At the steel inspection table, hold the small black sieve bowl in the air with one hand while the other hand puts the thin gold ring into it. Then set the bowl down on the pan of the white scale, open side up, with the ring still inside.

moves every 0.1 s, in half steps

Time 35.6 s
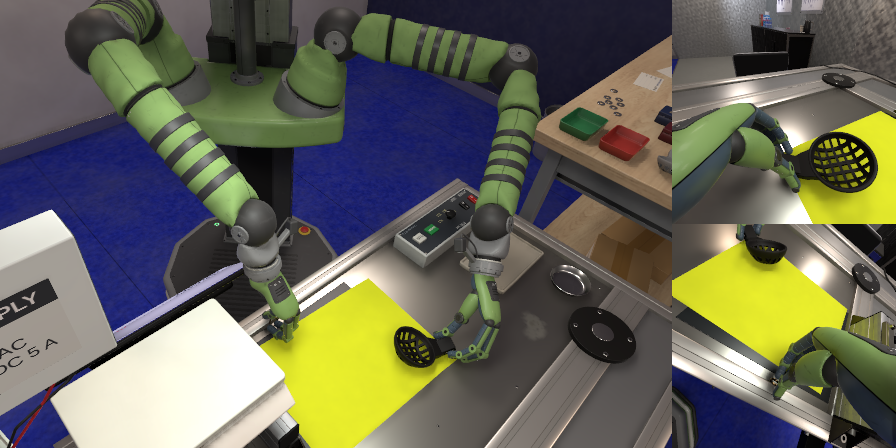C543 R482703393475593526564536433010t515537645i523562644m506562644e411591441 L571705383451583473452500588034t515485646i523437644m506436644e606617505

Rt500505500i500495499m500496499 Li500505500m500500499
Rt500501500i500495500m500495500 Li500505500
R499496502i500496500m500495500 Li500501499m500502499
R499492502i500496500m500495500 Lt500494500i499503498m500504499
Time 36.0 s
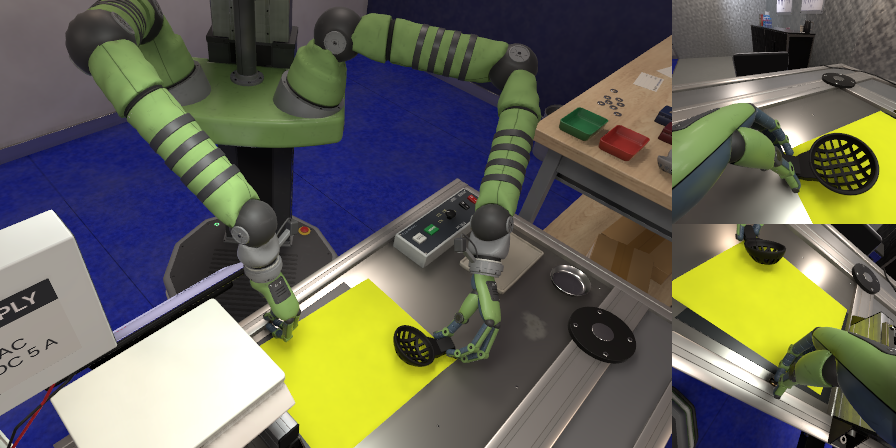C543 R482703393475593526564536433004t515538645i523557644m506556644e412591441 L571705383451583473452500588033t515485646i523439644m506436644e606617505

R499484502497500497500i500496500m500495500 Lt500489501i499505498m500505499
R500474500494500494500i500496500m500495500 Lt500485501i499508498m499505499
R501464498489500490500i500496500m500495500e479468506 Lt500487501
R504458495484500484500i500496500m500495500 Lt501487501i499509497m500507498
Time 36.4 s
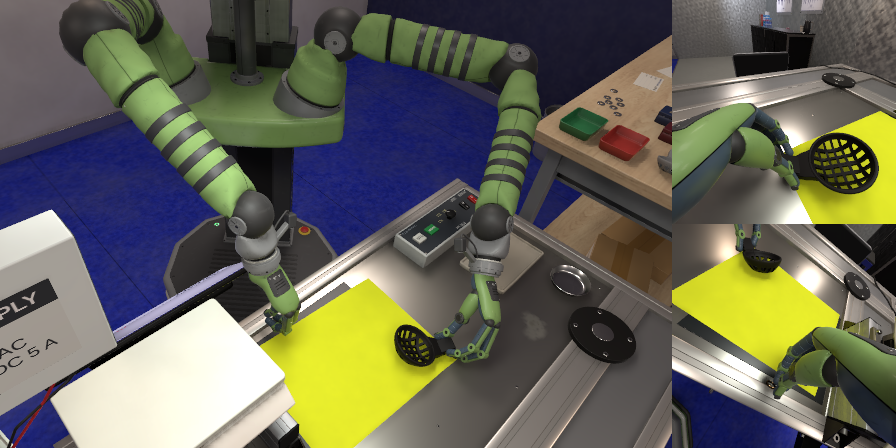C543 R483699392479595522566530431000t515538645i523552643m506550644e410587442 L571705384451583473453500588029t514482647i523440644m506436644e606617505

R503462497484500484500i500496500m500495500
R501470498487500487500i500496500m500496500
R500482500i500495500
Ri500495500
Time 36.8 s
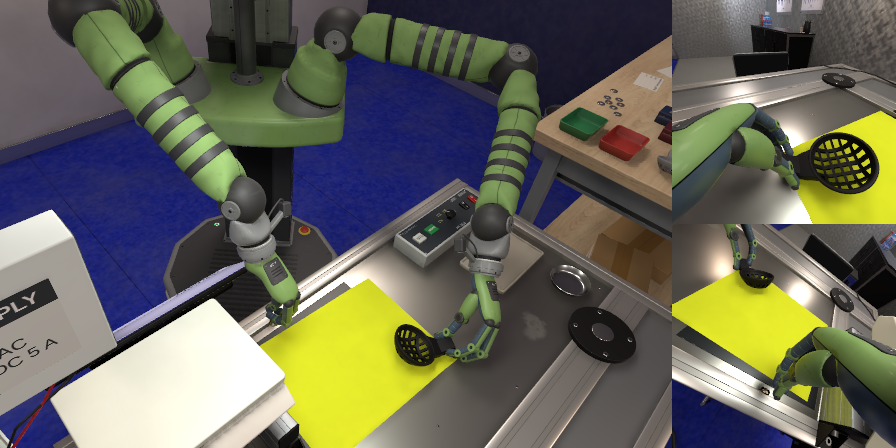C543 R484694391485598515568521429000t515536646i523548644m506546644e407581443 L571705384451583473452500588029t515482647i523440644m507436644e606617505

Rt500504500i499499499m500498499
Rt500505500i499499499m500498499
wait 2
R499500502502500501500t500498500i500502499m500503499
R499506504503500503500t500489501i501510500m500510500
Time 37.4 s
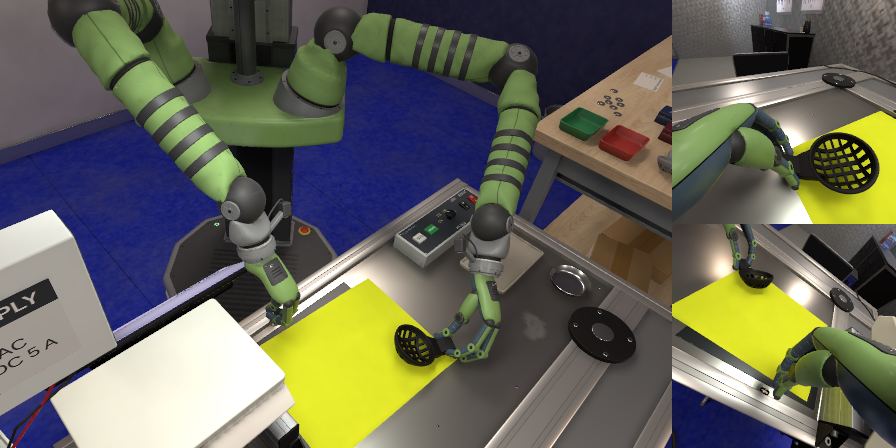C543 R484694391485598515568521429000t515537646i523548644m506546644e407581443 L571705384451583473452500588029t515482647i523440644m507436644e606617505

R497512503506500506500t500482501i501514500m500512500
R497516503508500509500i500512500m500514500
R497518501511500510500t500491500
R499518504511500510500
